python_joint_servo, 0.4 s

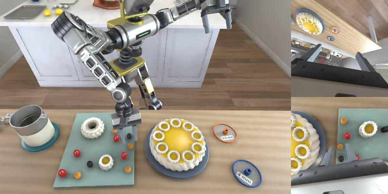R joints -29 135 -2 105 -77 35 58, 462 -441 77, 33 -18 -93, -47 -88 0, 38. L joints 125 38 -81 96 -82 85 -142, 480 105 385, 56 -26 -79, 42 91 0, 110. Torso joints 372. Camera 768 -677 692, -49 52 -70, 72 69 1
right.servo_j([-0.503, 2.353, -0.043, 1.830, -1.341, 0.609, 1.018])
right.gripper.move(0.038)
left.servo_j([2.177, 0.665, -1.420, 1.681, -1.430, 1.490, -2.472])
left.gripper.move(0.110)
torso.move(0.372)

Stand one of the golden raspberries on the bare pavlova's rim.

right.servo_j([-0.612, 2.316, -0.005, 1.823, -1.480, 0.564, 1.132])
left.servo_j([2.178, 0.664, -1.419, 1.678, -1.429, 1.492, -2.473])
